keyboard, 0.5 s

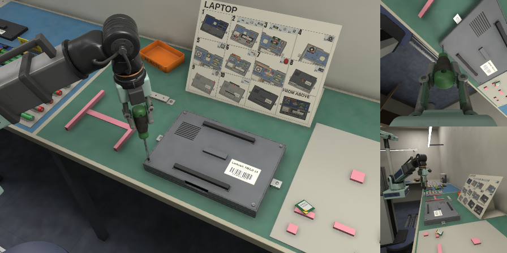R -155 619 593, 0 100 0, 94 0 33, 31. Base. Camera 820, -4 74 67, 100 6 0

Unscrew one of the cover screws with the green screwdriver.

> a3 w3 q65 x9
